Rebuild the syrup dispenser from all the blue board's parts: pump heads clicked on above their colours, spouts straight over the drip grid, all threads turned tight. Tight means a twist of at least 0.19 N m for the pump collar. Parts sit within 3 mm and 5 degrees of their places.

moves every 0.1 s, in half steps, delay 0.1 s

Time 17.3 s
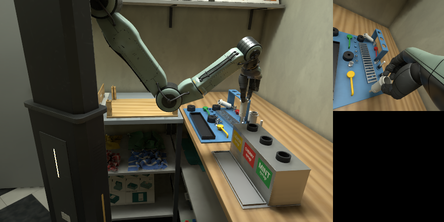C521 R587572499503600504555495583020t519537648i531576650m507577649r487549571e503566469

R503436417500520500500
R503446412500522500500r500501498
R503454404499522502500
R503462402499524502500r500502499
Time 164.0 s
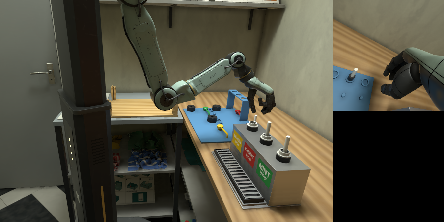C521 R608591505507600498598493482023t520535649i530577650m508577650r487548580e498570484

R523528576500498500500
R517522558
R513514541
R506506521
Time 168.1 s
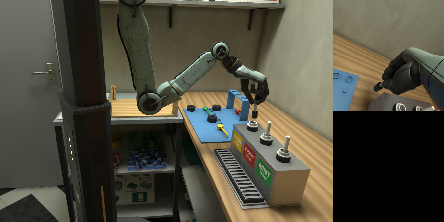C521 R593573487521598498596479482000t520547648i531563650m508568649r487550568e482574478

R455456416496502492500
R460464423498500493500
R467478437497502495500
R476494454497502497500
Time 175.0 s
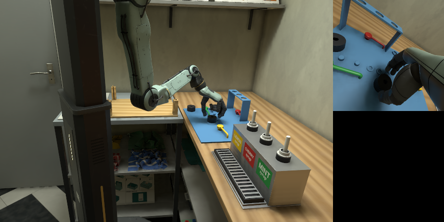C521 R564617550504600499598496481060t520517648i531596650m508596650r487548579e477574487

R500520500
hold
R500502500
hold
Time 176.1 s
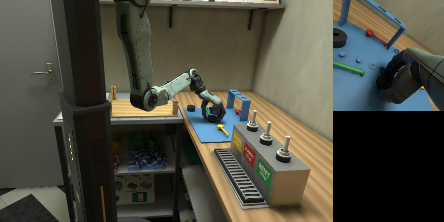C521 R564620550504600499598496481050t520522648i531591650m508591650r487548579e476574487

Rt500498500i500496500m500500501
Rt500506499i500498500m500498499
Rt501514498i499496499m500495498r500500497
Rt501521496i499493499m500491497r500500496
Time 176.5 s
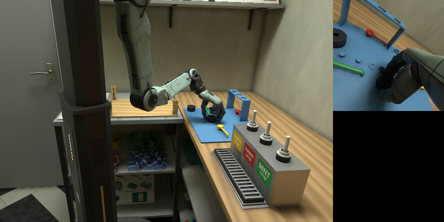C521 R564620550504600499598496481046t520522648i531588650m508588650r487548579e476574487

R500492500t501518497
R500478500t501518497i499490499m500490498r500500497
R501462496500498500500i499490498r500500497
R503446490500496500500r500500497
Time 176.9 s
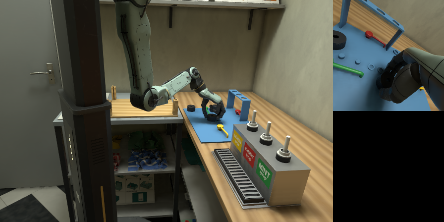C521 R564617550504600500598496481044t520524648i531587650m508587650r487548575e476574487

R506434474500492500500t501519496r500501497
R511426455500484500500r500501497
R515428437500480500500
R517432426500478500500r500501497
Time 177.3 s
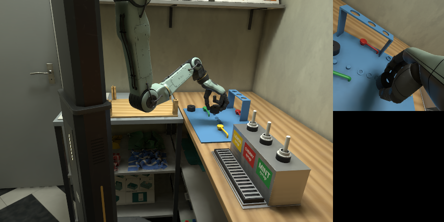C521 R566602543505600500599496491044t520524649i531587650m508587650r487549571e476574485

R518438421500474500500
R517444419500472500500
R519448417498472499500r500502499
R519452417498474499500
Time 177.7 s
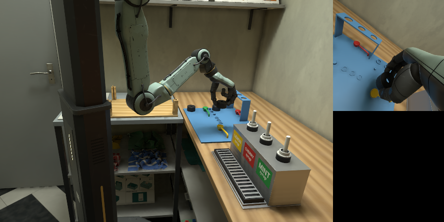C521 R570588525504600502599495511044t520524649i531587650m508587650r487550568e473574479

R519458420500474500500
R518460421499474502500
R518462421497474500500
R519464420498474499500
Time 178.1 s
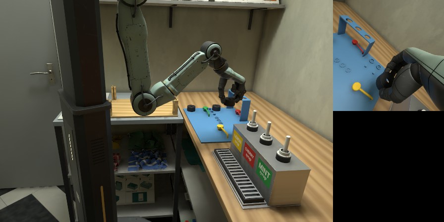C521 R574579507504600503595495531044t520524649i531587650m508587650r487552568e476574478

R520466416500472500500
R521466411499472502500
R524466408499474502500
R523468405499474502500
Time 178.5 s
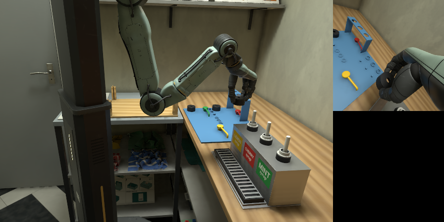C521 R579571488504600504586495551044t520524649i531587650m508587650r487552568e487573474

R520472406499476502500
R520478413499480502500
R518484421499484502500
R515496440500488500500
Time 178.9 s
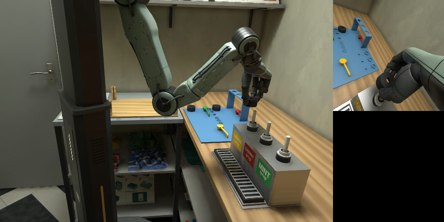C521 R583566468503600504575495565044t520524649i531587650m508587650r487552568e501568464

R510506459500492500500
R504508480
R501504496497500500500
R500500500
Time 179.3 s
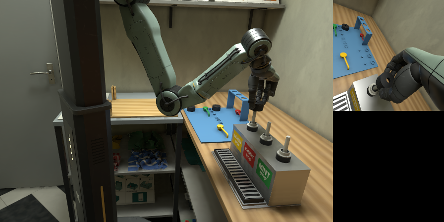C521 R585566460503600505572495569044t520524649i531587650m508587650r487552568e505566459

hold
R500500500
R500516503
R500536503
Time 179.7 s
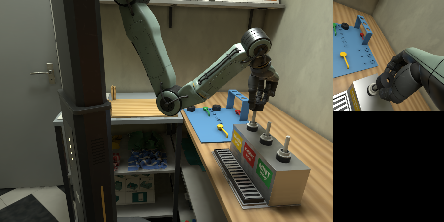C521 R585567460503600504572495569044t520524649i531587650m508587650r487552568e505566459

R499538504
R500528503
R500524500497498500500
R500522500497494500500
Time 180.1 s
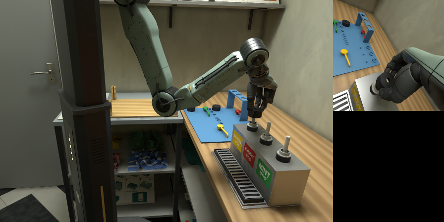C521 R585574461503600503572495569044t520524649i531587650m508587650r487552568e501568461

R500524500500480500500
R500530500501468498500
R500530500500468500500
R500526500500476500500
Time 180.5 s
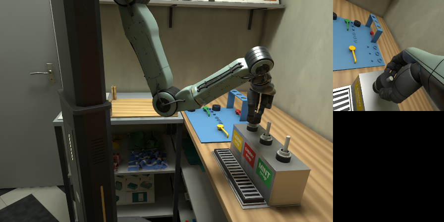C521 R585580461503600503559496581044t520524649i531587650m508587650r487552568e501568461

R500520500500486500500
R501518498
hold
R500502500
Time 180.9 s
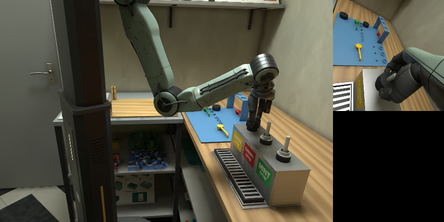C521 R585585461502600504551496586044t520524649i531587650m508587650r487552568e502567460

R500502500
hold
R500502500500502500500
R500502500500520500500
R500502500500542500500
R497502500500562500500
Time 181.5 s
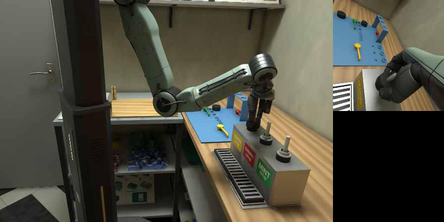C521 R585585461502600503557496582044t520524649i531587650m508587650r487552568e501568461

R497502500500576500500
R497502500501580498500
R497502500501580498500
R499502502498578499500
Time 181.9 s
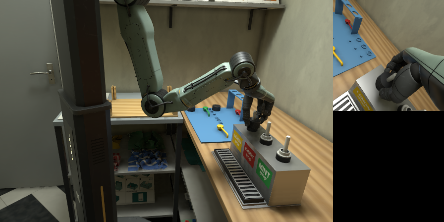C521 R585585461503600502591496542044t519525648i531587650m508587650r487552568e488572468

R499502502498574499500
R499502502500562500500
R500502500500546500500
R500502500498530499500
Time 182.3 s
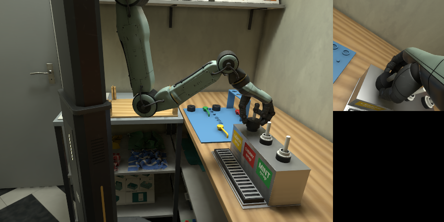C521 R585585461504600500599496489044t519525648i531587650m508587650r487552568e480574473

hold
hold
Rt502518497m499491498
Rt501508499i499496499m500496499
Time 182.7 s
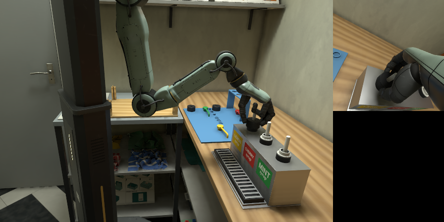C521 R585585461505600499597495477044t520525648i531587650m508587650r487552568e479574474

R503502500t499500500i500501500m501500500
R509502502t500499500m500501500
R515502507i500501500m500501500
R520502514t500501500i500502500m500502500
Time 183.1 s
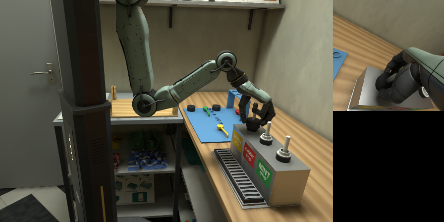C521 R586585461504600499597495477047t519522649i531588650m509588650r487552568e480574474

R524502515t501502500i500502500m500502500
R528502513t502501500i500505500m500506500r500499501
R532502511m500505500r500498505
R535502505t501506499r500499506
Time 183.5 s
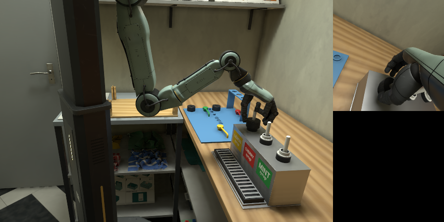C521 R590585464504600499597496477058t519514649i531590650m508591650r487552568e484573474

R536500501500500497500t499509499r500499506
R536502494t497511499r500499506
R536500488t494511499r500498505
R531500478t493509499r500499504
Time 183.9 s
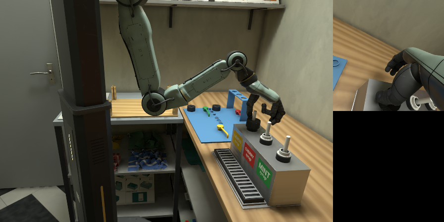C521 R597585465504600499597495476059t525515648i531593650m508594650r487550575e489572474

R527500470t491506500
R518500463t491502500
R506500458t491499500r500500501
R492500460t493496500
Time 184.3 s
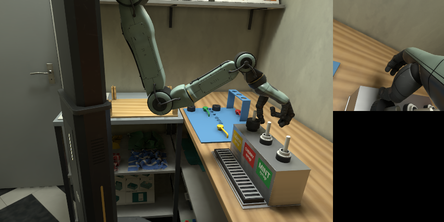C521 R603586460505600499597495476048t521526648i531593650m508594650r487549579e495571472

R479502465t496494500
R471502476t501493501
R466500488t503493501
R463502498t504492501
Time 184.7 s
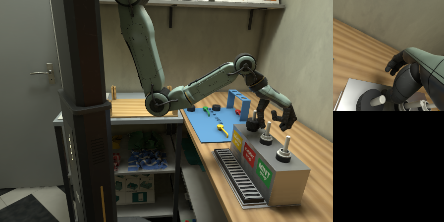C521 R599586452505600499597495476051t514524648i531593650m508594650r487549580e492571470

R464502506t505492501
R469502513t506492501
R474502520t507494500
R480502525t508496500
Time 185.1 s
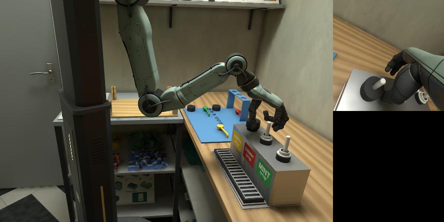C521 R592586452505600499597495477057t515518649i531593650m508594650r487549580e485573472

R486500527t508498500
R493500531t508501500
R499500533t507504500
R509500533t505506500
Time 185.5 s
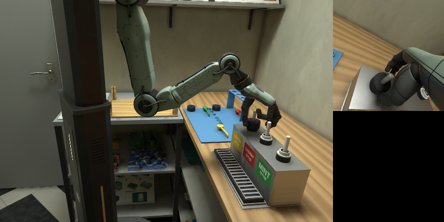C521 R588586457505600499597495477063t519512648i531593650m508594650r487549580e481574473

R516500528t503507500
R522498523t502508500
R527498517t500509500
R532500511t499510500
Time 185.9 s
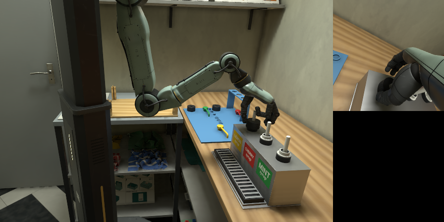C521 R590586464505600499597495477062t524513649i531593650m508594650r487549580e483573474

R534500502t497510500
R536500494t495510500
R536500488t493509500
R532498480t492506499
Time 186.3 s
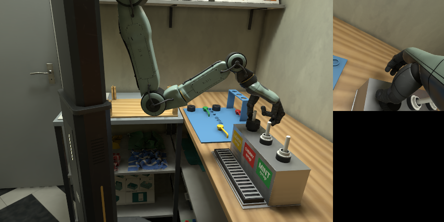C521 R597586465505600499597495476056t526519649i531593650m508594650r487549580e489572474

R526500472t492502499
R516500464t492499499
R505500460t492496500
R492500460t493494500
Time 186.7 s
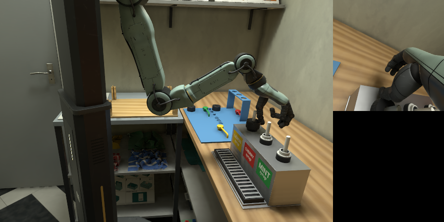C521 R603586460505600499597495476048t521527648i531593650m508594650r487549580e494571472

R479502465t495492500
R471502476t498491500
R465500486t500490500
R463502498t502490501
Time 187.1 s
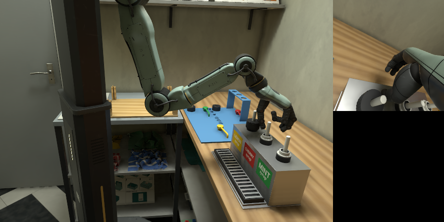C521 R599586452505600499597495476051t514524648i531593650m508594650r487549580e492572471

R467502506t504491501
R469502513t505493501
R472502518t507495501
R478502523t507497500
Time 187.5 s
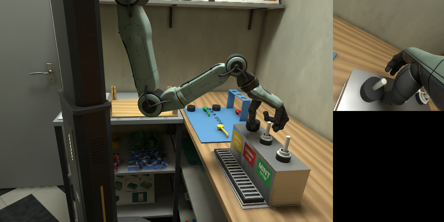C521 R592586452505600499597495477059t514516648i531593650m508594650r487549580e485573472

R486500527t508500500
R493500531t507502500
R499500533t506504500
R507500532t506506500
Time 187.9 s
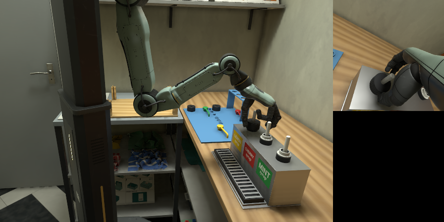C521 R588587458505600499597495477063t518512648i531593650m508594650r487549580e481574473

R516500528t504507500
R522500523t503508500
R527500517t501509500
R532500508t500510500
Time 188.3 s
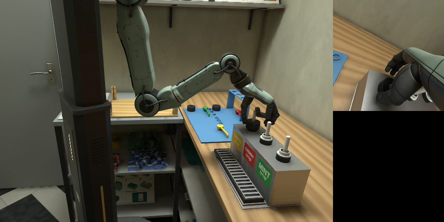C521 R590587464505600499597495477062t523512649i531593650m508594650r487549580e482573474

R534500502t498511500
R535500495t496511500
R536500488t493510499
R532498480t492507499
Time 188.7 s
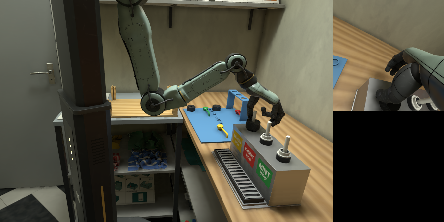C521 R597587465505600499597495476056t526519649i531593650m508594650r487549580e488572474

R526500472t491504499
R518500463t491500500
R506500458t492497500
R492502460t493494500
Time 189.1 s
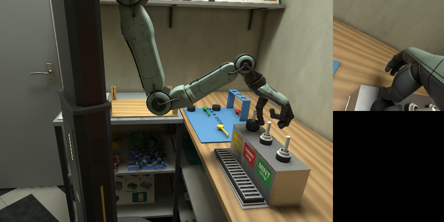C521 R603587460505600499597495476047t521527648i531593650m508594650r487549580e494571472

R481502466t495492500
R471502476t497491500
R465500486t500492500
R463500498t502491501
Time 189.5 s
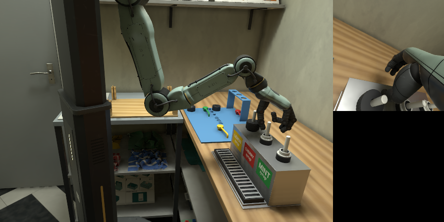C521 R599587452505600499597495476051t514524648i531593650m508594650r487549580e491572471

R467500506t504492501
R469502513t506493501
R473500517t507495500
R477500522t508497500
